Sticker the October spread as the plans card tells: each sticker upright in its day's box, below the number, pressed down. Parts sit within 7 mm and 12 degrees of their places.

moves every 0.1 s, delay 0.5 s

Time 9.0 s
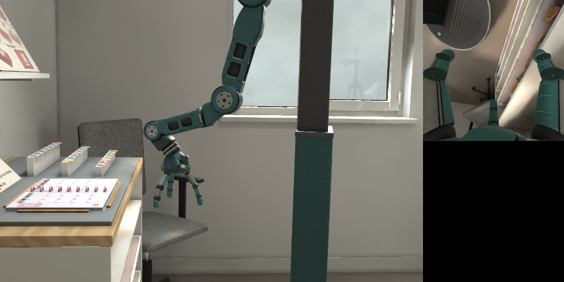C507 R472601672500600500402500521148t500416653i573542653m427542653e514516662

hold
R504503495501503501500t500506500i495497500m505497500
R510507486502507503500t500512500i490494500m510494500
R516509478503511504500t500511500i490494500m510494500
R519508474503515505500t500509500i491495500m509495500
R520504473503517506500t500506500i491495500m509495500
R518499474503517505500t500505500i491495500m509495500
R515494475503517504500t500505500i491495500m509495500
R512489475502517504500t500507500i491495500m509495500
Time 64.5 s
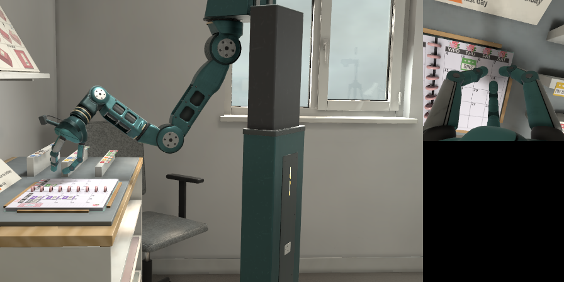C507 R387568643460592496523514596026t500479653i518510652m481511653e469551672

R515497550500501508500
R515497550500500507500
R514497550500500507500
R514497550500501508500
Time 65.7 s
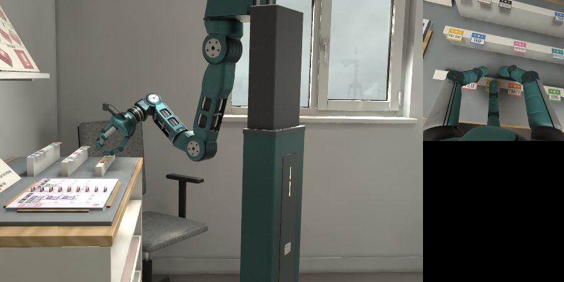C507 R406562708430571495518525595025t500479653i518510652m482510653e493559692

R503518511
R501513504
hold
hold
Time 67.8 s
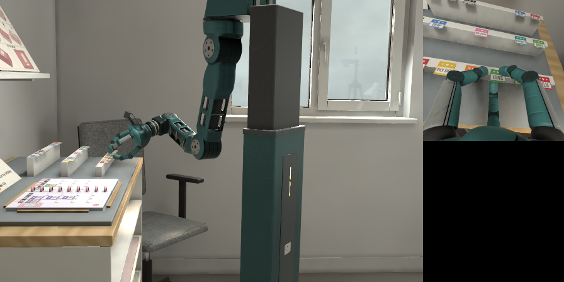C507 R410567729416554495512529595025t500479653i518510652m482511653e497558697

R493503449501498495500
R494503450500498495500i499499499
R494503450500498495500i499499500
R494504449501498495500t500499501i500500501m498501501
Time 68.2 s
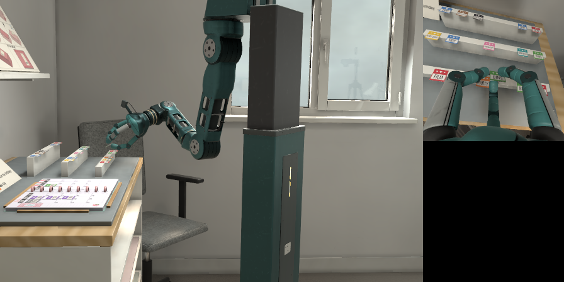C507 R408558718418557493512528595019t500482652i515509652m485508651e497559692

R493503449501498495500
R494503449500498495500
R494503450500498496500
R493503450500498496500
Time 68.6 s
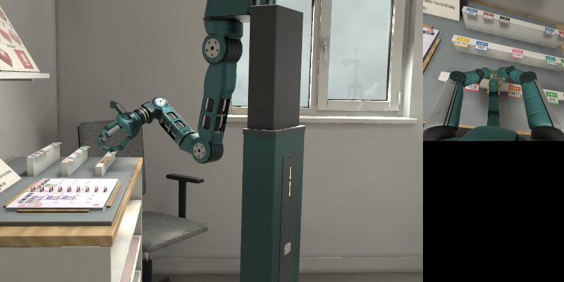C507 R405560696424564492512526596016t500484652i514508651m487508652e499561685

R493503449500498495500
R493503449501498495500
R493503449501498495500
R494503450500498495500
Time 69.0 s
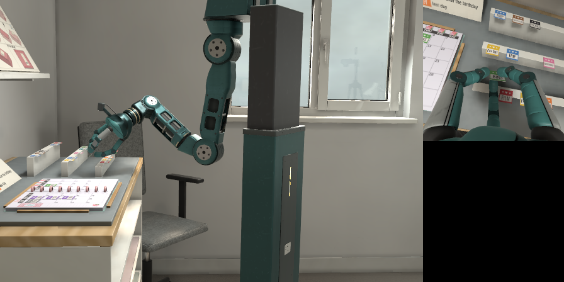C507 R402561674429570491512524596018t500483653i515508653m485509652e499561681

R494503450500498495500
R494503451500498495500
R494505456500498495500
R495507463500498496500
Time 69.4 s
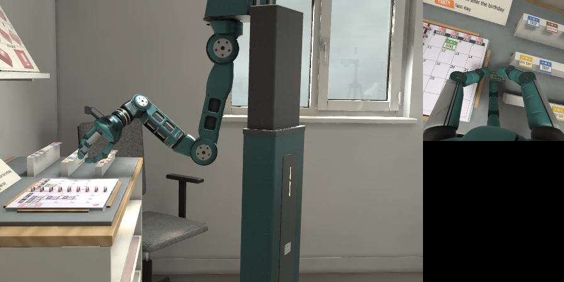C507 R399563652434575491511522597018t500483653i515508653m485509652e493560677

R497512474
R499514485500499499500
R500510494
hold
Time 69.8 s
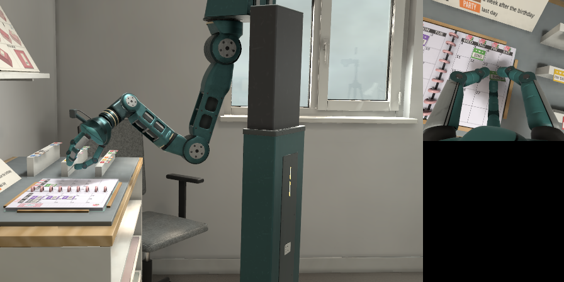C507 R396564630441580490510520597018t500483653i515508653m485509652e484557670

hold
hold
R500504501501501492500
R500509501503501484500
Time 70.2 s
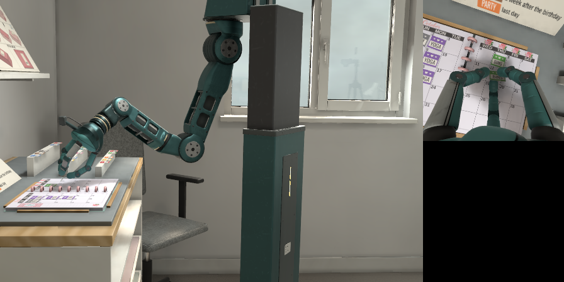C507 R395570620444582489510519598018t500483653i515508653m485509652e483556667

R500510501504500481500
R501508501504500481500
R500505501504500481500
R499503500504500481500
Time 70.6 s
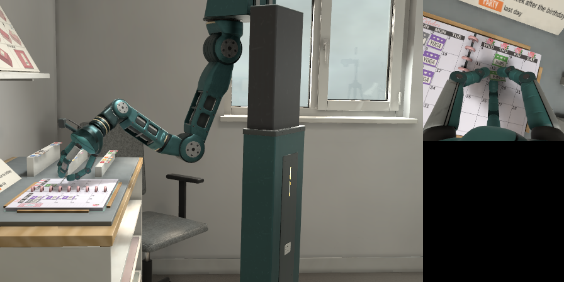C507 R395570620445583489510519598018t500483653i515508653m485509652e481556666

R499502499504500481500
R498502499503500483500t500498500i502501500m499501500
R495498499500501496500t500497500i503502500m498501500
R492495500498503510500
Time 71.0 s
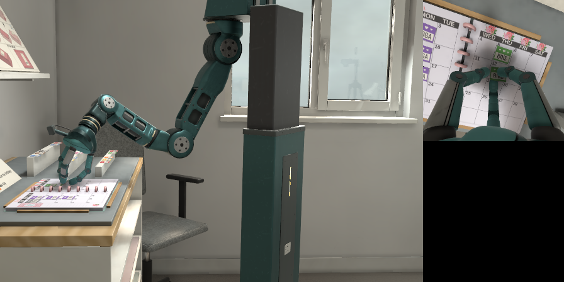C507 R396575621470595494515511598018t500483653i515508653m485509652e469550663

R490496501498505516500m498501500
R488499502498507516500
R491505502498506510500
R495510501
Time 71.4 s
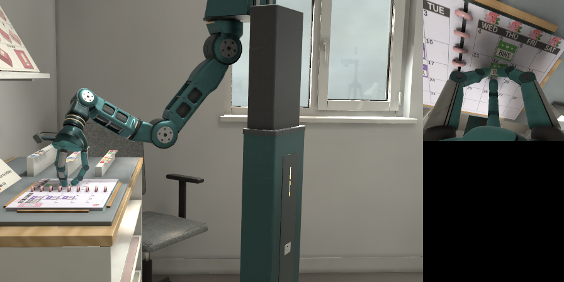C507 R396576620494600499516502599020t500482653i515509653m484509653e460543660

R498508500500501501500
hold
Rm496502503
Rm495503504
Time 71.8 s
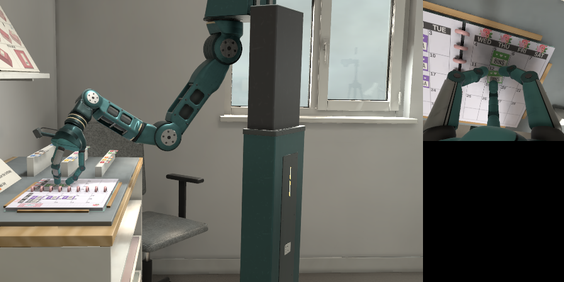C507 R391575621474596497523509597024t500480653i518510653m482510653e466548662

R499503501m494503504
R499491506m493504504
R501479514m492504504
R504478528500500503500m497502501
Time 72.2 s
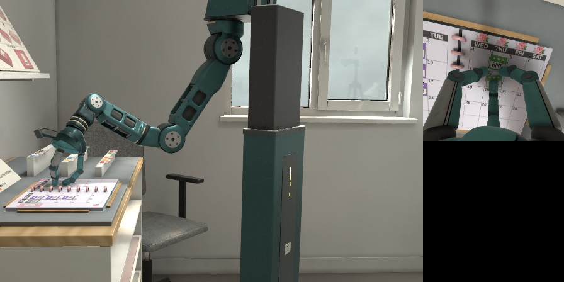C507 R390576621472596497524510596022t500480653i518510653m486508650e467548662

R508486542500500507500m501499499
R510493550499500508500
R510495552499500508500m502499499
R509497551500500507500
R508498551500501507500
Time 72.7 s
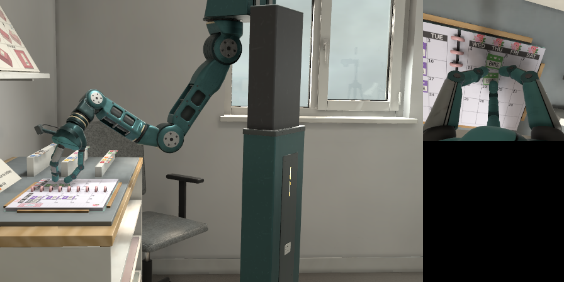C507 R390570625471596497524510596027t500480653i518510653m479512654e467549664

R509498552500501507500
R509498552500500507500
R509497551500500507500
R509497551499501507500
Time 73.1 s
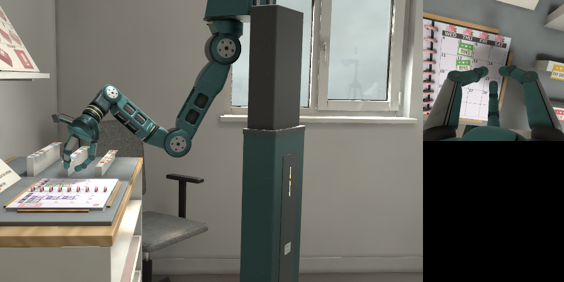C507 R395566646460592496523514596025t500480653i518510653m481511653e476555675

R509498552499501507500
R509498552500500506500
R508497551500500507500
R508498551500501507500
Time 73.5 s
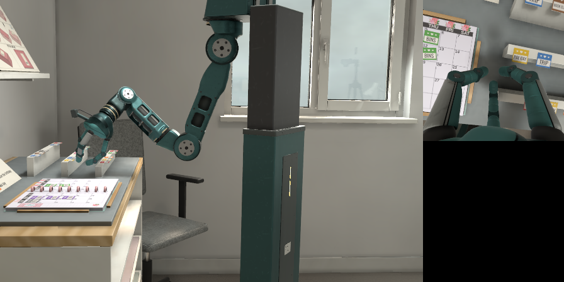C507 R398565669450587496521517596025t500480653i518510653m481511653e485558682

R509498551500501507500
R509497551500501507500
R509497551500501507500
R508498552500500507500
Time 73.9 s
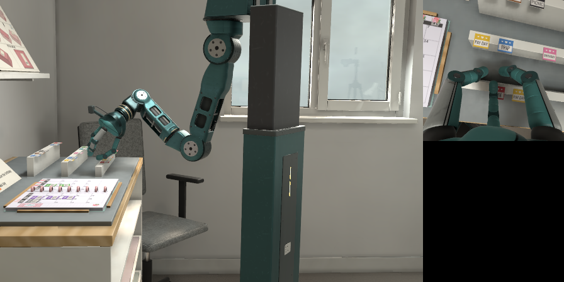C507 R402564691441581495520521596025t500480653i518510653m481511653e489558689

R508498552499500507500
R508498550499501507500
R507502542500501506500
R506507533500501505500
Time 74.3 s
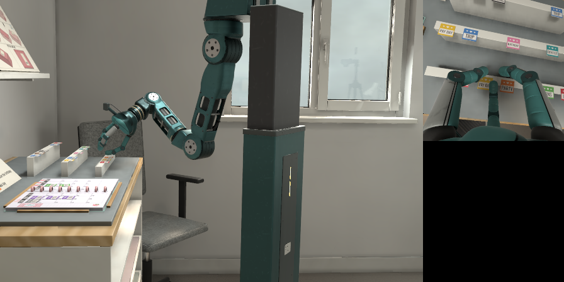C507 R406562713432573495518523596025t500480653i518510653m481511653e491558696

R504514521
R502518511
R501513504
R500505501
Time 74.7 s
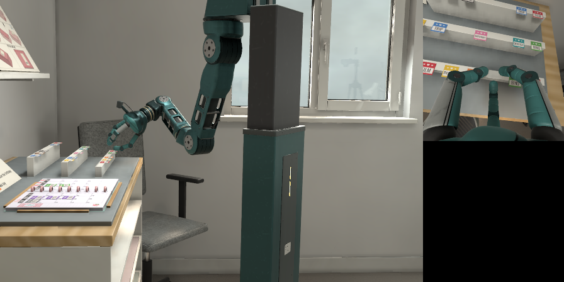C507 R410561735425565494516526595025t500480653i518510653m481511653e491555706

hold
hold
R498503500
R496506499
